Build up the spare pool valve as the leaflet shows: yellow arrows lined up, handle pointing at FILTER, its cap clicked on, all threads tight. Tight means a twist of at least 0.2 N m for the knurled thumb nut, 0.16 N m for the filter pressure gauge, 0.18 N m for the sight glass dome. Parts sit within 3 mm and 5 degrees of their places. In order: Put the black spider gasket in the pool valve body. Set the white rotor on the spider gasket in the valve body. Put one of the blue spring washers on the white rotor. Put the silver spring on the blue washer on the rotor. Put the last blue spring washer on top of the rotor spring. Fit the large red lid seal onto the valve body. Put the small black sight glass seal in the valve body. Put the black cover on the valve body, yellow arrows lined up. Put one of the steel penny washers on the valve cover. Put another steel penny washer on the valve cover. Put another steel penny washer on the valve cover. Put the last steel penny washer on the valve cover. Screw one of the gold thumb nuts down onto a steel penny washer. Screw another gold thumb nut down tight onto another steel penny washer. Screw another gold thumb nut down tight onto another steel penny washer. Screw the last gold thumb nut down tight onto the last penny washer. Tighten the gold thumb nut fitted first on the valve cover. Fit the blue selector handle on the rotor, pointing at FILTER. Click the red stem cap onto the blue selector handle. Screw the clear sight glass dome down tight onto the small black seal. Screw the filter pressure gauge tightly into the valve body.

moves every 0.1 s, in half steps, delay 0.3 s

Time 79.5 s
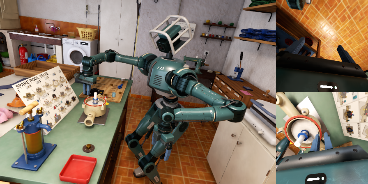C522 R429619504496600500405496532016e454568575 L547650418500600501543501410110e621580415

R488502617500514498500
R488500621500514498500
R488500621500514498504
R488500619500516498500
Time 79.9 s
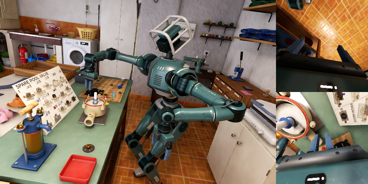C522 R428619524496600500409497541020e454568592 L547650418500600501543501410110e621580415

R486500619500516498500
R486500621500516498500
R488500619502514498504
R488500619502514498500
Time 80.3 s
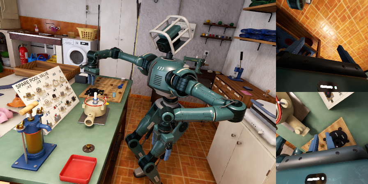C522 R425619549497600499414498551024e460569614 L547650418500600501543501410110e621580415

R488500619500516500500
R486506619500516500500
R486514619500514498504
R486524619500514498500
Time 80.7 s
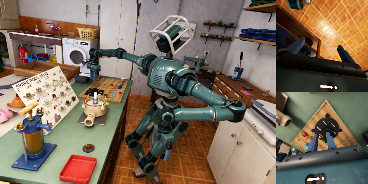C522 R423619575498600500420498560028e469571632 L547650418500600501543501410110e621580415

R488532621502516500500
R488536619502516500500
R486538619500516500504
R486540619500516500500
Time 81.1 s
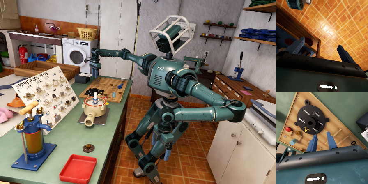C522 R421623603499600499428499569032e483575646 L547650418500600501543501410110e621580415

R488540621500514500500
R488540621502514500500
R486540621502516498504
R488540613500514498500
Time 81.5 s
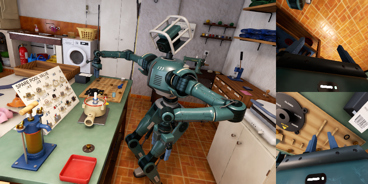C522 R418631625499600499435500576036e489577650 L547650418500600501543501410110e621580415

R489540603500512500500
R492534581502510502500
R493526554502508502500
R495516526
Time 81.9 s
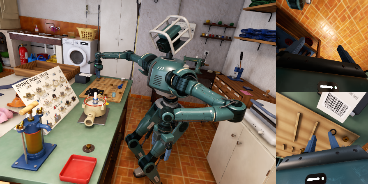C522 R417639650500600499444501583040e491577651 L547650418500600501543501410110e621580415

R499510510
hold
hold
hold
